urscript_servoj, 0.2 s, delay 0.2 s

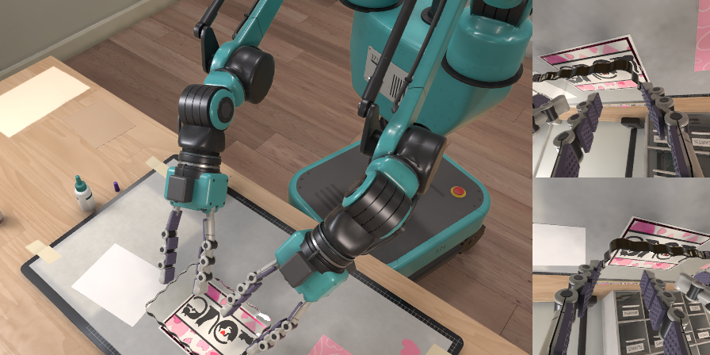R joints -28 70 112 15 48 -2, 810 290 60, 49 48 -72, -47 85 25, 52. L joints 25 52 131 30 56 -26, 774 409 60, 68 -15 -72, -6 97 -25, 52. Torso joints 56. Camera 945 721 742, -37 -57 -73, -83 55 0
servoj([-0.4837, 1.2157, 1.9532, 0.2701, 0.8414, -0.0266]) # right
rq_move(140) # right
servoj([0.4378, 0.9142, 2.2836, 0.5271, 0.9841, -0.4466]) # left
rq_move(140) # left
set_torso([0.056])

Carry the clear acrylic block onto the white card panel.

servoj([-0.3585, 1.2342, 1.9273, 0.3922, 0.8829, -0.1957]) # right
rq_move(145) # right
servoj([0.2873, 0.9343, 2.2503, 0.4492, 0.9200, -0.2902]) # left
rq_move(144) # left
